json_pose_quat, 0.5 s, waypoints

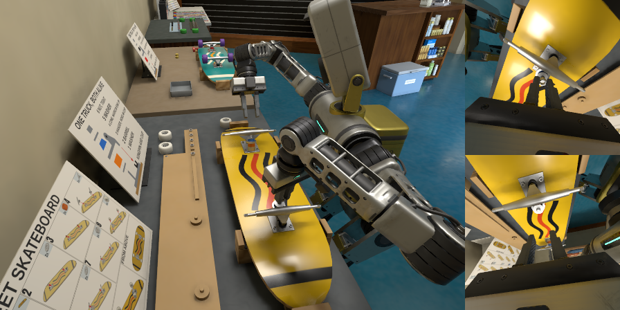R 319 -100 205, -6 61 -79, -99 -11 -1, 29. L 281 258 155, 2 -26 -97, 90 43 -9, 13. Base. Camera 432 802 645, -4 -83 -56, -100 6 -1
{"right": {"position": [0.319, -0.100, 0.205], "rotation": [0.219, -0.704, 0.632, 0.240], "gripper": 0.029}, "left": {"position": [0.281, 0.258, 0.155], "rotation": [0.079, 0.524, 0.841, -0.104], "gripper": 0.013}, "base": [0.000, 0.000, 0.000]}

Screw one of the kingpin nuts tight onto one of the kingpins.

{"left": {"position": [0.282, 0.252, 0.142], "rotation": [0.080, 0.524, 0.841, -0.104], "gripper": 0.000}}
